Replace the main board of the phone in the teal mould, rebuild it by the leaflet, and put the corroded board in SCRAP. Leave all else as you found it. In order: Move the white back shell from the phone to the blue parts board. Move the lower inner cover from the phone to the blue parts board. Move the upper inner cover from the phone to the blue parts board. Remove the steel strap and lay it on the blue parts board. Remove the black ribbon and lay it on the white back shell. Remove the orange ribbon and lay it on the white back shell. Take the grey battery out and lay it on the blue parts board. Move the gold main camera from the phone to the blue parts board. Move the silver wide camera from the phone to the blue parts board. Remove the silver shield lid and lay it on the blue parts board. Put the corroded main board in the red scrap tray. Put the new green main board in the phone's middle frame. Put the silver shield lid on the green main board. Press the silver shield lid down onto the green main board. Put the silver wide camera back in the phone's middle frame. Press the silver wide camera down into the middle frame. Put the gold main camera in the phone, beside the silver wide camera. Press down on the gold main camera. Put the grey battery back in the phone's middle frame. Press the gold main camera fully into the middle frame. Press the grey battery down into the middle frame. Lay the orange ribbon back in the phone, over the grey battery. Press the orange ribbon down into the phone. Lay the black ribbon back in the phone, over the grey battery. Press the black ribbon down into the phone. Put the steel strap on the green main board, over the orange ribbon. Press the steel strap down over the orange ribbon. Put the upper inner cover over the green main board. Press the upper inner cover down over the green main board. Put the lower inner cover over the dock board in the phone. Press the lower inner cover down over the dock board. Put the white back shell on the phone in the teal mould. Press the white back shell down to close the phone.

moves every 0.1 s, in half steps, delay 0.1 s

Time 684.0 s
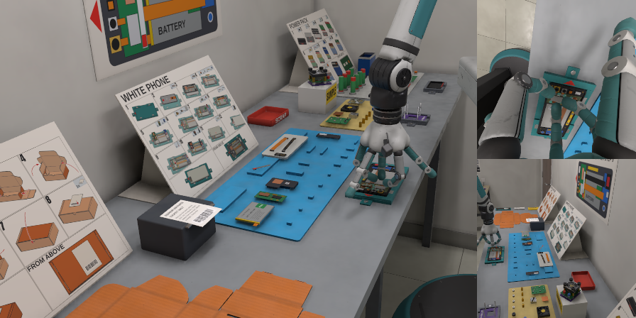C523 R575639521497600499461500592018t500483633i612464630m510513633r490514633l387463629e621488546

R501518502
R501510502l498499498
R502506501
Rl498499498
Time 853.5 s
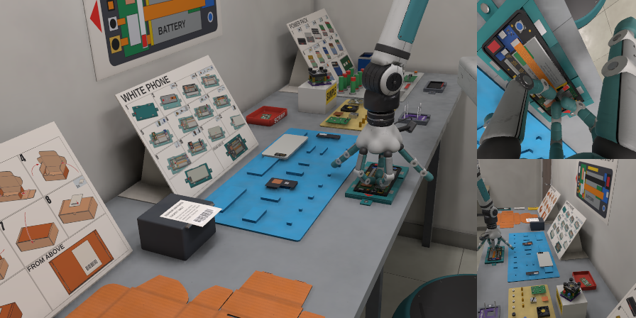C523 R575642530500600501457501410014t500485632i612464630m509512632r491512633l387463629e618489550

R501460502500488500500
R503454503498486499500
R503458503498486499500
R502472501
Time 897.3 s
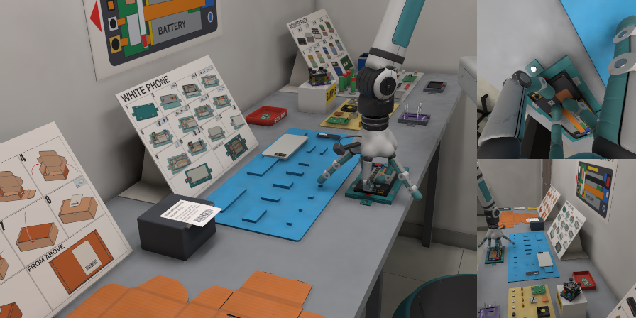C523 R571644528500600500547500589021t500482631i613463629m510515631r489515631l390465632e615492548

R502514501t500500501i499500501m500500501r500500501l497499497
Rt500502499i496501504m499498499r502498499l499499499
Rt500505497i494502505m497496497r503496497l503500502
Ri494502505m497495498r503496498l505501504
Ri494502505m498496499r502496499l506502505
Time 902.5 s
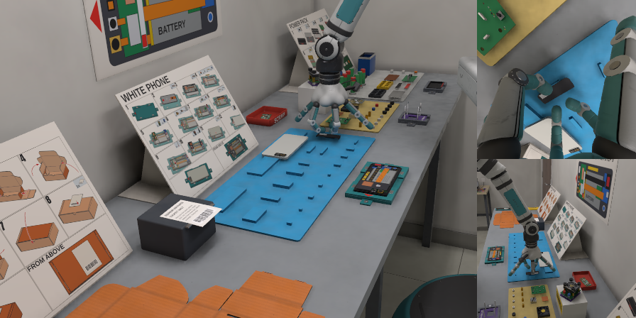C523 R560642617501600500455500411031t500476632i613464629m514519633r486519632l387463629e612494595

R502510501
R502508501
hold
hold
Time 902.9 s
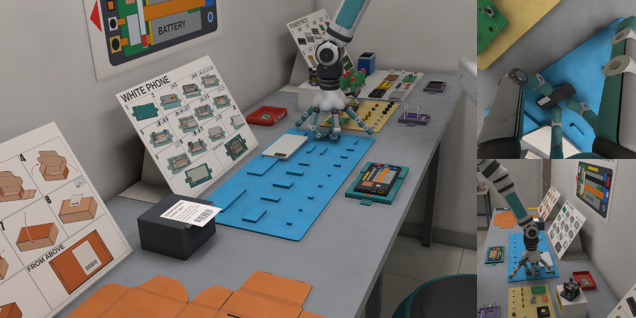C523 R560646617501600500455500411031t500476632i613464629m514519633r486519632l387463629e610496596

hold
Rt500503500m498497500r502497500
Rt500505500m497496500r503496500
Rm497496500
Rt500505500m497496500r503496500
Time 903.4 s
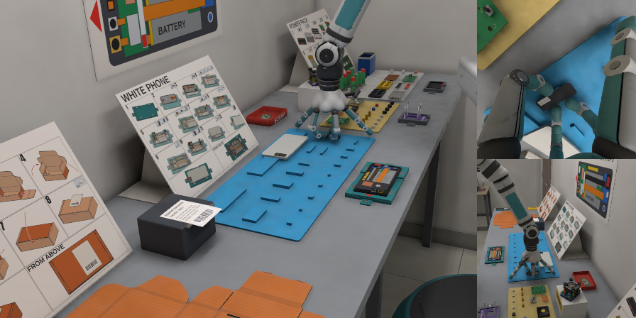C523 R560646617500600500455500411026t500479632i613464629m512517633r488517633l387463629e610496596

Rt500501499m499499499r500499499l501500501
Ri497500502l504501504
R502500499t500501498i496501504l506502505
R502498499t500503499i496501504m499498499r502498499l506502505
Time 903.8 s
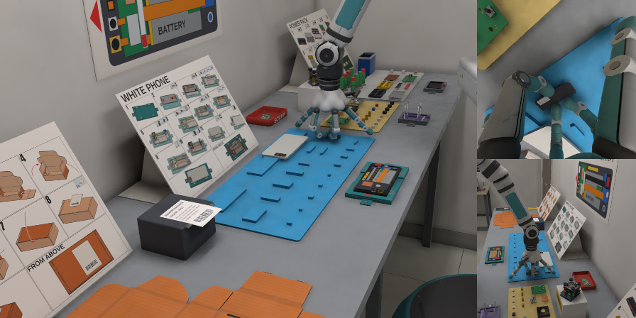C523 R560646617500600500455500411022t500480633i612464630m511515632r489515632l388463630e610496596

R502496499i494502505
R502494501i497501503l505502504
R502494501
hold
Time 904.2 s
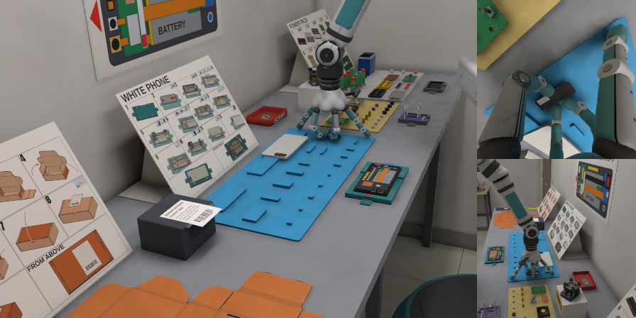C523 R561645617500600500455500411021t500480633i605466636m510514632r490514632l394466635e610496596

R502494499
R502490501
R502484501
R502480501
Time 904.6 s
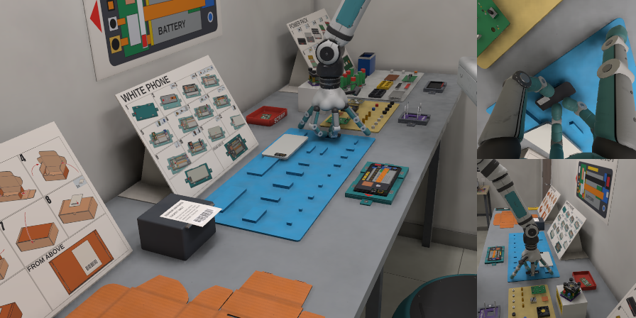C523 R561644617500600500455500411021t500481633i605466636m510514632r490515632l398467638e611495595

R503468497
R505452489
R516452465
R528466431
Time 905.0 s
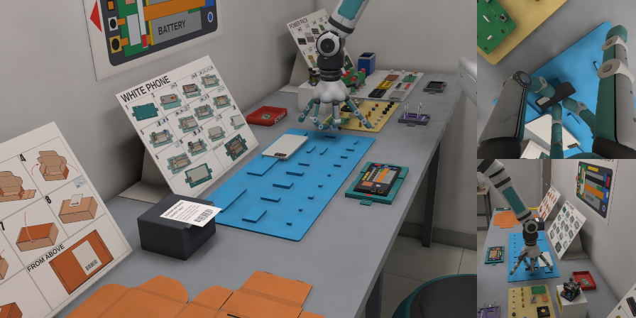C523 R561637616500600500455500411020t500481633i605466636m510514632r490514632l398467638e615491593

R539480407l501500500
R543490396t500501500m499499500
R546494391498502499500
R546496391t500500501i508498493m500501501r499500501l489496491
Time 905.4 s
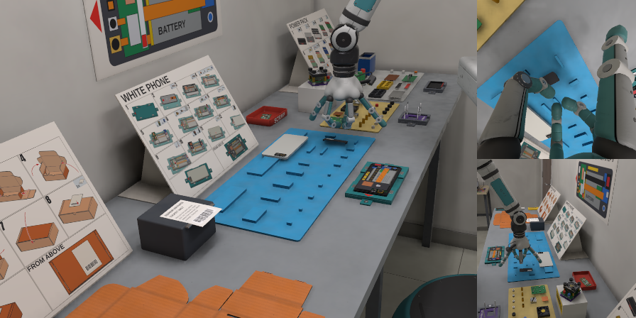C523 R568632597500600501455501411017t500483632i605466636m510513632r491513631l399467638e622484583

R546496391t500501499i506498495m500499500r500499500l492497494
R546496391t500500501i504499497m500501501r500500501l490497492
R545496396i503499497
R540496405498502501500t500500501
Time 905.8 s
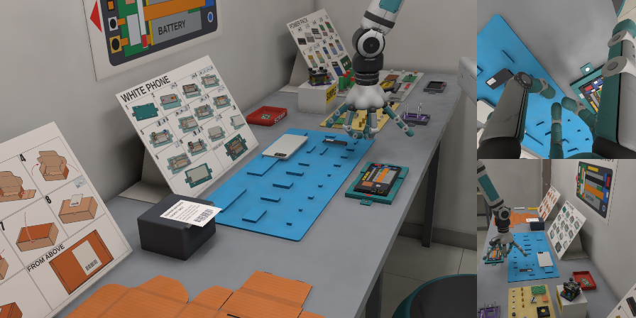C523 R578631573500600501454501411016t500484632i611464631m509513632r490513632l390464632e628480572

R533498422i503499497
R525504443i503499497
R514506467
R506504487
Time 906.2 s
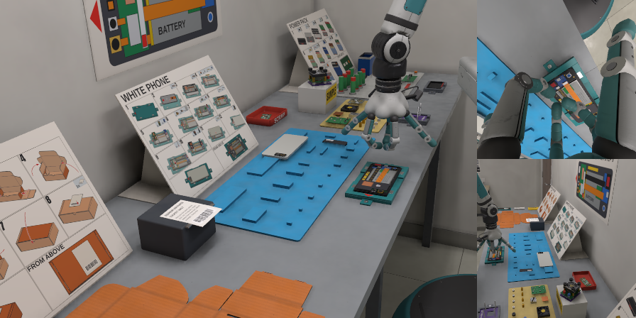C523 R585631555500600501453500412017t500483633i611464631m509514633r491513633l387463629e632479564

hold
R501498502
R501498504500500500500t500499500m501501500r499501500
R494500519t500495500m503504500r497504500
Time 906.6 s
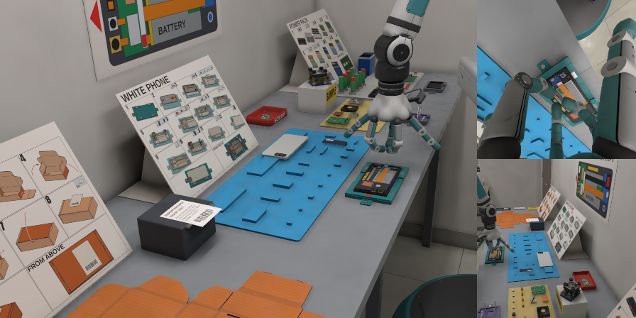C523 R586632553500600500453500412017t500483633i611464631m509514633r491513633l387463629e632479564

R485500544t500492500m505506500r495507500
R473498571499502502500
R463498591501504502500
R456500608502504501500
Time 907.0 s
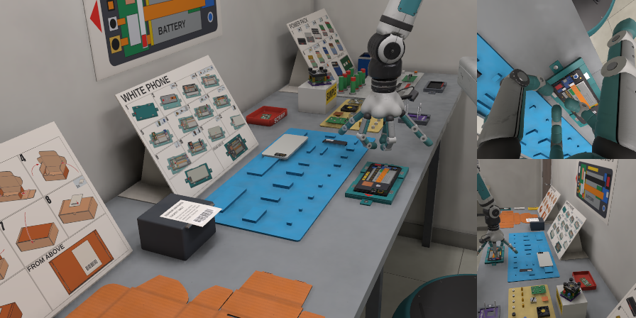C523 R583632562500600500453500412030t500477633i611464631m513518633r487519632l387463629e630479568

R454500616502504501500m501501500
R453500618
R454500616501502502500
R460502601501504502500
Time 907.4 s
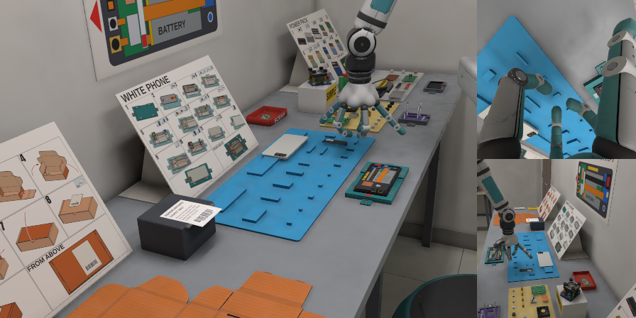C523 R572632586499600500451499413033t500475633i611464631m514520633r485520633l387463629e624482578

R471508579
R485518546
R494524519504500501500
R499516504
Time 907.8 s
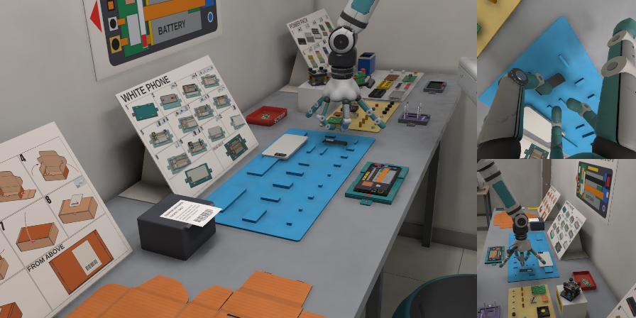C523 R565635603499600500449499414034t500475633i611464631m515520633r485520633l387463629e619487587

hold
hold
R502498501
hold
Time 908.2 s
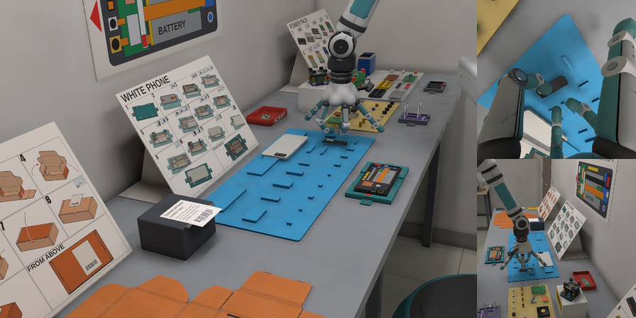C523 R565637604498600501449500414034t500475633i611464631m515520633r485520633l387463629e618488587

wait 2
R501514502
R503528503500502500500
R504532501
R502530501
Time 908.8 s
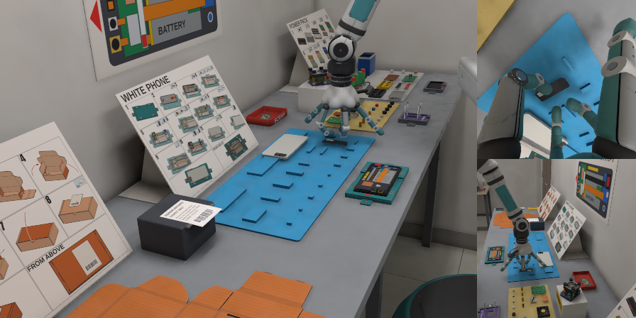C523 R565640604498600501449500414034t500475633i611464631m515520633r485520633l387463629e615490588

R502522501
R502512501
R502506501
R502506501
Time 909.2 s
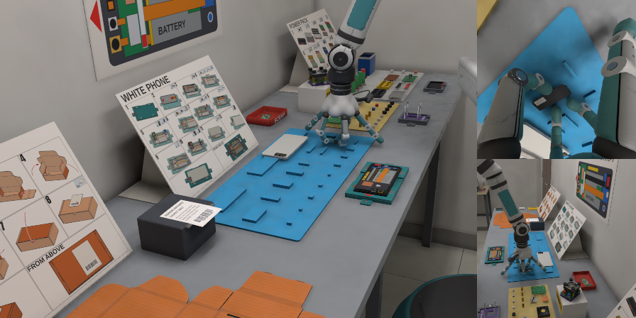C523 R565646604498600501448500414034t500475633i611464631m515520633r485520633l387463629e612493589

hold
hold
hold
Rt500502500i502499498m499498500r501499500
Rt500505500m497496500r503496500
